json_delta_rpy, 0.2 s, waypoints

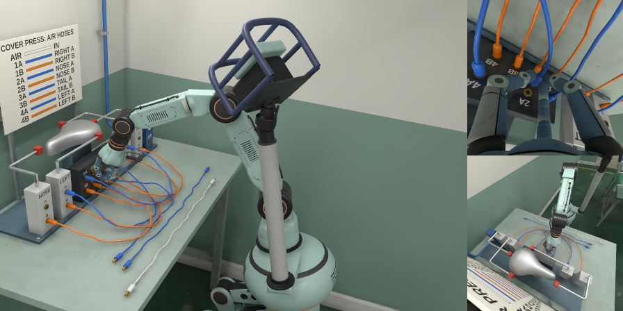R 583 95 103, 36 0 -93, -1 100 0, 7, tips 0 -24 145, 2 0 144, -7 1 147. Base. Camera -205 1296 919, 23 -87 -44, -95 -30 10

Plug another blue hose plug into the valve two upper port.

{"arm": {"position": {"x": 0.1, "y": -0.6, "z": 0.0}, "rotation": {"roll": 0.1, "pitch": -0.1, "yaw": -0.1}, "grip": 0.13, "thumb": {"thumb_x": 0.0, "thumb_y": 16.5, "thumb_z": -6.4}, "index": {"index_x": -20.2, "index_y": -10.9, "index_z": -16.1}, "middle": {"middle_x": 27.1, "middle_y": -12.0, "middle_z": -20.1}}, "base": {"forward": 0.2, "left": 0.0, "turn_left": 0.0}}
